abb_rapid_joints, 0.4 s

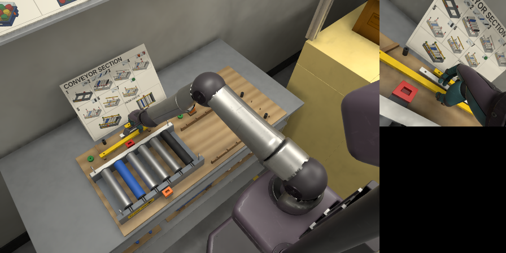R joints -10 73 12 68 82 -16 -81, 718 187 64, 5 1 -100, 100 4 5, 23, tips 15 28 124, 24 66 126, 7 66 125, -10 41 66, -21 39 60. Torso joints 878. Base. Camera 8 420 1130, 44 -33 -83, -61 -79 -1
MoveAbsJ [-10.1,73.5,11.9,67.8,82.3,-15.5,-80.8], vmax, fine, tool0;
g_MoveTo 23.3;
Set_thumb [15.2,27.7,124.3];
Set_index [23.9,66.0,125.6];
Set_middle [6.5,66.0,125.4];
Set_ring [-10.1,40.7,65.7];
Set_little [-21.1,39.5,59.5];
Set_torso [877.9];
Set_base [0.0,0.0,0.0];

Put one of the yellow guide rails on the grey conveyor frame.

MoveAbsJ [-10.3,74.2,11.7,67.3,81.2,-15.4,-79.8], vmax, fine, tool0;
Set_thumb [15.1,27.8,124.3];
Set_index [23.9,65.9,125.6];
Set_middle [6.5,66.3,125.5];
Set_ring [-10.1,40.6,64.8];
Set_little [-21.4,39.5,58.9];
Set_base [-0.2,0.2,0.0];
